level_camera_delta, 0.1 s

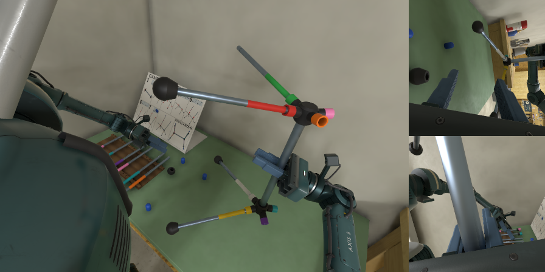R 166 327 348, -89 -26 37, 39 -1 92, 18. L -120 523 575, 91 31 -29, 12 -84 -53, 56. Base. Camera 677, 5 61 79, 100 -8 0

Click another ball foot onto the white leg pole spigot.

R499519503501506500482 L469505520531521506500 B500500500
